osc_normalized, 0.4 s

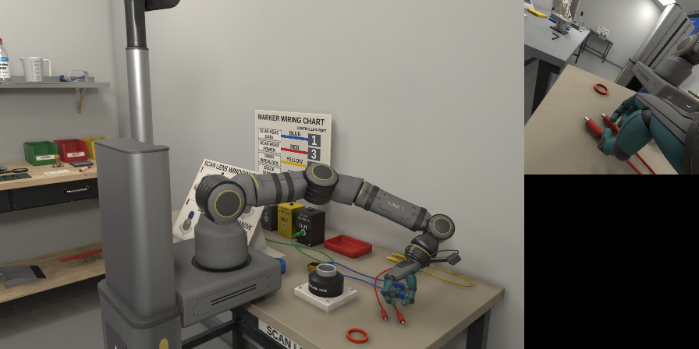R 331 -331 27, -25 -17 -95, -86 48 14, 6, tips 15 26 91, 15 53 92, 5 37 62. Base. Camera -482 -811 531, 62 75 -21, 77 -64 0

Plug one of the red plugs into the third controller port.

[0.002, 0.000, -0.026, 0.000, 0.000, 0.000, 0.84, 0.000, 0.000, 0.000, 0.000, 0.000, 0.000, 0.000, 0.000, 0.000, 0.000, 0.000, 0.000]
